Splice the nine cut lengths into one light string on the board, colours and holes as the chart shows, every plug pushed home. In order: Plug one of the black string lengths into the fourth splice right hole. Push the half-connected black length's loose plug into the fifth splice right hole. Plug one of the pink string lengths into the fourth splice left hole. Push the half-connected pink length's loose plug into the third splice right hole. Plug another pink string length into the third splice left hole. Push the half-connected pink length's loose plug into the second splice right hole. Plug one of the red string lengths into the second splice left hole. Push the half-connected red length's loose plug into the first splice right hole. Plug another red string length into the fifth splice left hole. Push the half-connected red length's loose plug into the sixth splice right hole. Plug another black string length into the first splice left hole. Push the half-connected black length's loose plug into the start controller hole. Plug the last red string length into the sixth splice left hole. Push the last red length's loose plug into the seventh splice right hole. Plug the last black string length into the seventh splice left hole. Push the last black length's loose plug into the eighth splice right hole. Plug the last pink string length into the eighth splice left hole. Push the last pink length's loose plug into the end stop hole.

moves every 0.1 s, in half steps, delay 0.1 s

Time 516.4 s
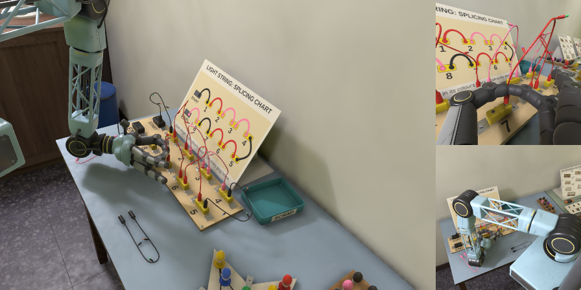C538 R469668449600504495495500400000t500489659i530594676m500506661r470602674e417551456

Rt500514490i500503499m500479485r500507495
Rt500511492i500505497m500482488r500509494
Ri500507497r500509494
Rt500512492i500507497m500481487r500509494
Ri500505498m500480487
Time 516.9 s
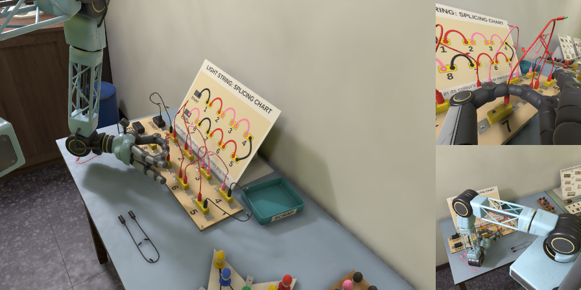C538 R469667449600504495495500400000t500489659i530601673m500507661r470607671e417550456

R502504498t500513491i500499500m500480486r500504497
R503506497t500514491i500498501m500479486r500501499
R504508499t500513491i500497501m500480486
R500512500t500511493m500483489r500503498
R500512500t500508495i500502499m500487492r500506496
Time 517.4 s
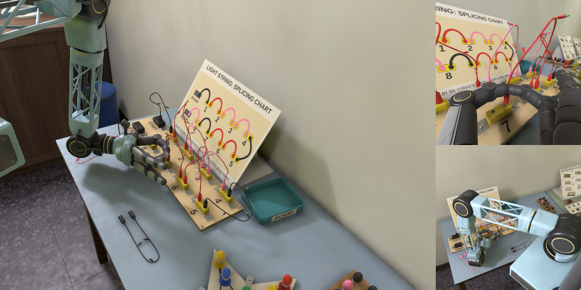C538 R470668449600504495495500400000t500489659i530601673m500507661r470606671e417551456

R500512500t500506496i500507496m500491494r500508494
R500512500t500505497i500510494m500493496r500508494
R498514500i500510494r500507494
R498514500i500509494r500508494
R500514500m500491495r500507494
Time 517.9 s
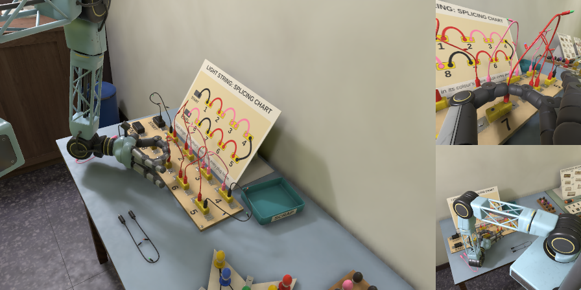C538 R470670449600504495495500400000t500488660i530611668m500508662r470613667e417553455

R498514500t500506496
R498516500t500507495m500489494
R498518500m500489493r500503497
R500500498t500508495i500499501m500488493
hold
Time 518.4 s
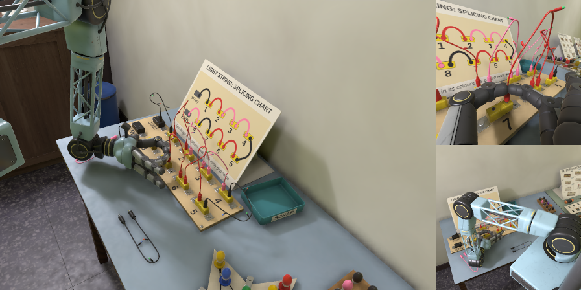C538 R470671449600503495495500400000t500488660i530615665m500508662r470613666e417554455

Rt500509494i500497502m500486492r500505496
hold
Rt500510493i500497502m500485490r500504497
hold
R498504500t500511493i500498501m500483490r500502498
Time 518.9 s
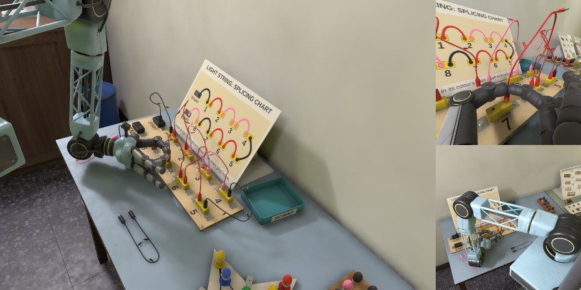C538 R470670449600504495495500400000t500488660i530612667m500508662r470614666e417553455

R498508500
R498512498t500512492i500498502m500482488r500501499
R498514498
R500500500500500500500t500513491i500497502m500481487
Ri500499500m500480486r500503498
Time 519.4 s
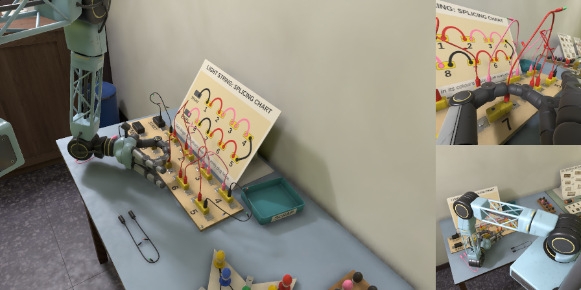C538 R470670449600503495495500400000t500488660i530610669m500508662r470611668e417554455

R500502500498500500500
Rt500514490i500498501m500479485
hold
Rt500515490i500496503m500477484r500499500
R498502498
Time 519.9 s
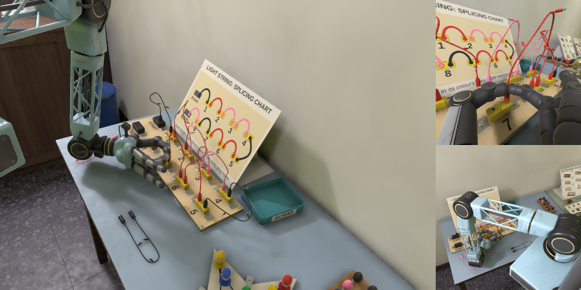C538 R470670449600503495495500400000t500488660i530607670m500508662r470614666e417553455

R495500497t500516489i500496502m500476483r500499501
R495500495i500498501m500475482r500494504
R495500495
R495500495t500517488i500498501m500474481r500496502
R495504497t500518487i500497501m500474480r500497501
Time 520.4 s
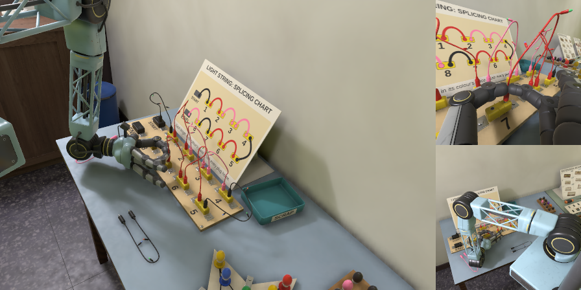C538 R469670448600503495495500400000t500488660i530603672m500508662r470607670e417553456

R495508497i500496502m500473480r500497502
R495510497t500519486m500472479r500494503
R496514499i500498501m500472478r500494503
R496516499
R498498498t500520485i500497501m500471477r500495502
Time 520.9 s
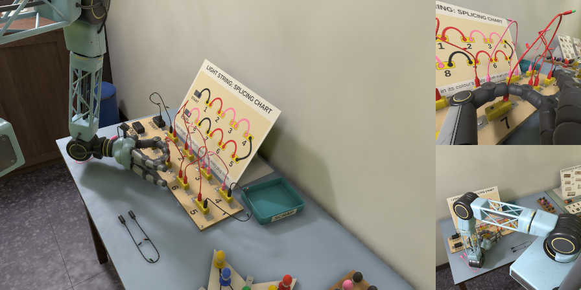C538 R469670448600502495495500400000t500488660i530599674m500508662r470600674e417554455

R498498498
Ri500497501m500470477r500496502
hold
hold
hold
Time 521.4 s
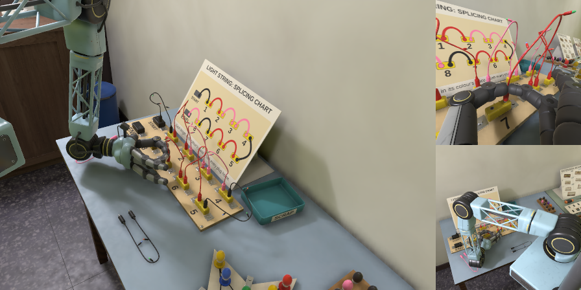C538 R469670448600503495495500400000t500488660i530595676m500508662r470596676e417553456

R496504499
R496508499
R496512499
R496514499
R495516497
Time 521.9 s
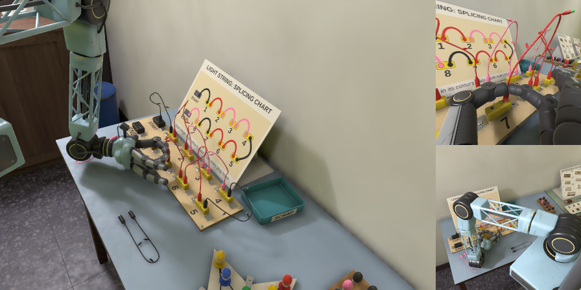C538 R469670448600502495495500400000t500488660i530595676m500508662r470595676e417554455

R500500500
R498500500
R498500498
hold
hold
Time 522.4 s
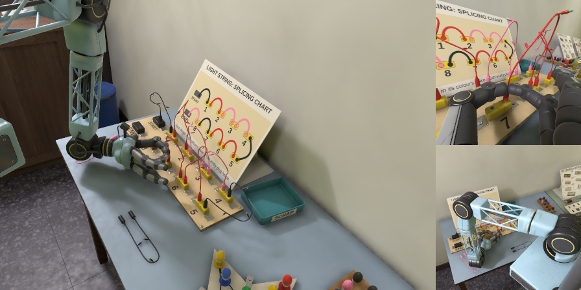C538 R469670448600503495495500400000t500488661i530595676m500508662r470595676e417554456

hold
R495490497
R495478497
R498472498
R500474500t500518487i500499501m500473479r500499500
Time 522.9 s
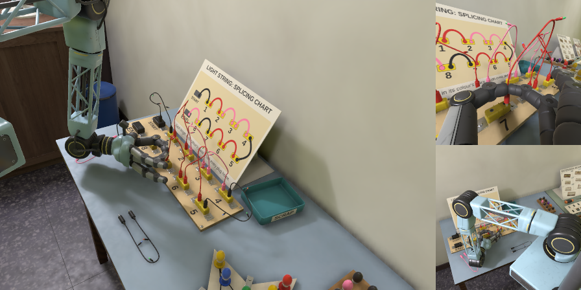C538 R469667448600503495495499400000t500489660i530595676m500507662r470595676e417551456

R500484500t500515489i500496502m500477483r500496502
R500494500t500512492i500494503m500482488r500494502
Rt500509494i500498501m500486491r500498501
Rt500507496i500505498m500490494r500505498
Rt500506496i500512494m500492495r500512494
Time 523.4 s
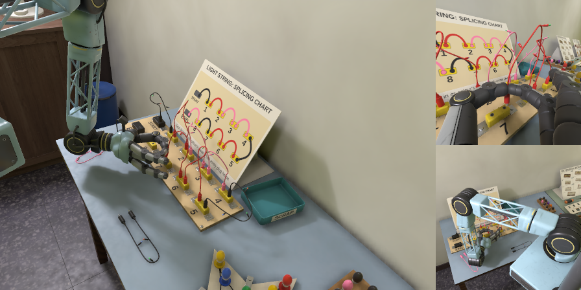C538 R469665448600504495495499400000t500489660i530591678m500507662r470591678e417548456

Ri500515492r500515493
Ri500513493r500513493
Ri500510494r500510494
hold
R502504500i500504497r500504497
